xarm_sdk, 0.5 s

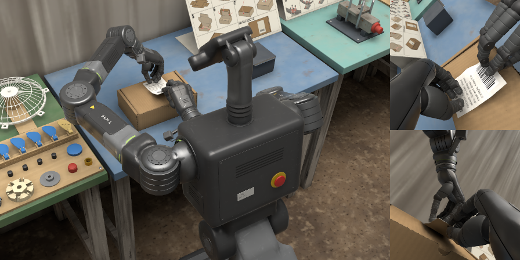R 493 -15 106, 91 -1 -42, 42 -1 91, 0, tips 15 40 124, 21 51 126, 4 52 125, -13 48 121, -28 49 109. L 576 -4 100, 0 3 -100, -3 100 3, 6, tips 15 -36 124, 21 -57 125, 4 -58 126, -12 -58 122, -27 -60 109. Base. Camera -693 582 1211, 62 -37 -69, -49 -87 3
right.set_servo_cartesian([493.1, -14.6, 106.3, 114.8, -0.1, 89.0])
right.set_gripper_position(0)
right.move_thumb(15.1, 39.8, 124.2)
right.move_index(21.2, 51.0, 125.8)
right.move_middle(3.9, 51.8, 124.8)
right.move_ring(-12.5, 47.8, 121.1)
right.move_little(-27.5, 49.0, 109.3)
left.set_servo_cartesian([576.2, -4.2, 100.3, 178.2, 0.1, -178.4])
left.set_gripper_position(55)
left.move_thumb(15.2, -36.2, 124.2)
left.move_index(21.1, -57.2, 125.4)
left.move_middle(3.9, -57.5, 125.5)
left.move_ring(-12.2, -58.3, 121.6)
left.move_little(-27.1, -60.1, 109.2)
base.move(0.0, 0.0, 0.0)

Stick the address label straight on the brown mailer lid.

right.set_servo_cartesian([493.2, -14.7, 106.2, 114.8, -0.1, 89.0])
right.move_thumb(16.0, 47.5, 121.7)
right.move_index(20.1, 46.0, 123.8)
right.move_middle(4.1, 49.9, 123.9)
right.move_ring(-11.9, 46.7, 120.6)
right.move_little(-27.6, 48.9, 109.3)
left.set_servo_cartesian([576.0, -3.5, 86.5, 178.2, 0.0, -178.4])
left.set_gripper_position(58)
left.move_thumb(15.4, -35.9, 124.9)
left.move_index(21.1, -57.4, 125.5)
left.move_middle(3.9, -57.7, 125.6)
left.move_little(-27.2, -60.0, 109.3)
base.move(0.0, -0.2, 0.0)
